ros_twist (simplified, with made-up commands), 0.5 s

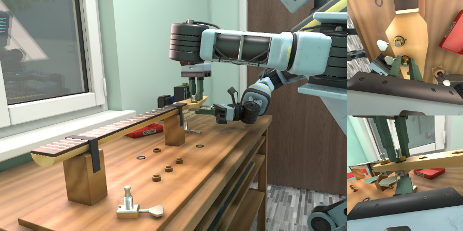R 535 80 98, 71 70 11, 70 -72 1, 0. L 538 85 155, 0 0 -100, 98 -18 0, 23. Base. Camera 8 975 286, 57 -80 -19, -82 -58 -5

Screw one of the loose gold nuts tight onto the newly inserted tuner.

right_twist: {linear: {x: 0.000, y: 0.000, z: 0.000}, angular: {x: 0.00, y: 0.00, z: 0.00}}
right_gripper: {position: 0.000}
left_twist: {linear: {x: 0.000, y: 0.000, z: 0.000}, angular: {x: 0.00, y: -0.01, z: -1.95}}
left_gripper: {position: 0.000}
cmd_vel: {linear: {x: 0.000, y: 0.000}, angular: {z: 0.000}}
